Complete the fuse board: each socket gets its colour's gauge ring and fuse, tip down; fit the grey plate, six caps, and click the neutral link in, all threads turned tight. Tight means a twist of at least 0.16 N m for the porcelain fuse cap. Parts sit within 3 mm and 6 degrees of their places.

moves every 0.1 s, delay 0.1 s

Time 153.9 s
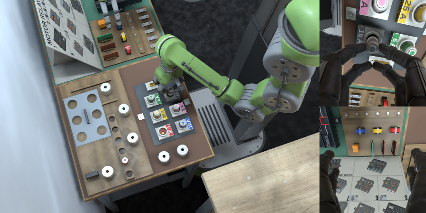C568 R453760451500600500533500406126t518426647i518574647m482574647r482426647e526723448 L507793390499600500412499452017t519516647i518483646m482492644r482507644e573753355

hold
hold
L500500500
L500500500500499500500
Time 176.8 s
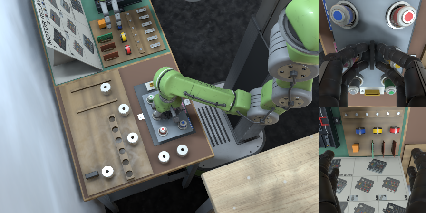C568 R453760451500600500533500406126t518426647i518574647m482574647r482426647e526723448 L506801367500600501405500469013t519513646i518485647m482485647r482513646e580753353

hold
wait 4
L500500500
hold
hold
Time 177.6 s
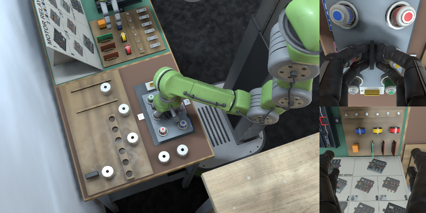C568 R453760451500600500533500406126t518426647i518574647m482574647r482426647e526723448 L506801367500600501405500469012t519514647i518485646m482486646r482514647e580753353

L501498500
L501492500t500507500i500494500m500494500r500506500
L501483500t500511500i500490500m500489500r500510500
L498474497500497500500
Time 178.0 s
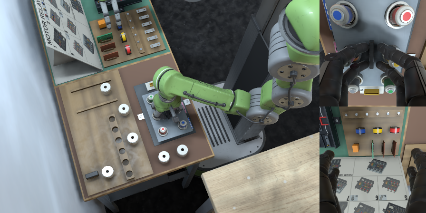C568 R453760451500600500533500406126t518426647i518574647m482574647r482426647e526723448 L505799367500600501405500469018t519518647i518483646m482484646r482516647e580753353

L493470492500492500500t500505500m500494500r500506500
L479476481500485500500
L464485470500480500500
L456493463500476499500
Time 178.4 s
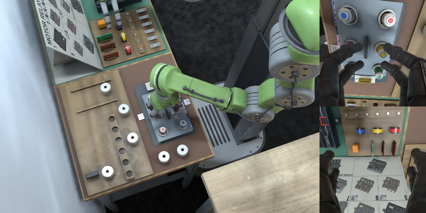C568 R453760451499600500533500406126t518426647i518574647m482574647r482426647e526723448 L499788362499600501411499454033t519525647i518476647m482476646r482524647e570751354

L454499461500475499500
L457506463499476500500
L463510468499478501500
L477514480499485501500
